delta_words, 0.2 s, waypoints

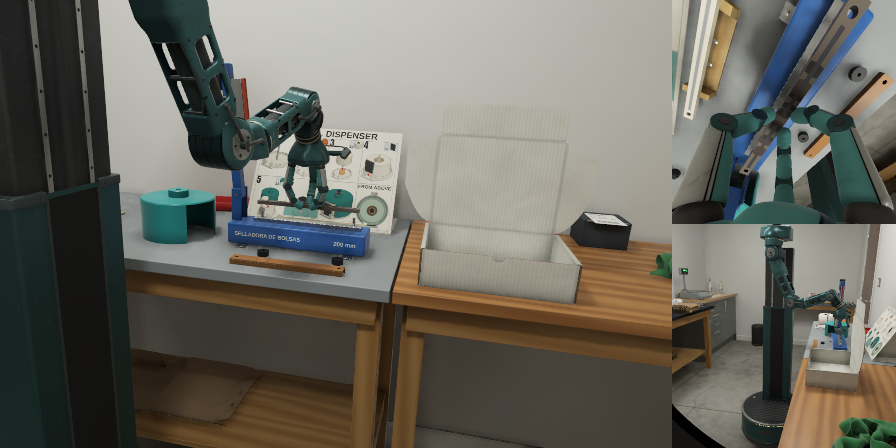R -57 261 1154, 0 100 0, -21 0 -98, 21, tips 0 -20 152, 16 9 151, -15 9 152. Base. Camera 373, 1 26 97, 100 -4 0

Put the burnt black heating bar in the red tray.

R up 3 tipaway 0 close 15t500504499i498499499m502499499 B500500500
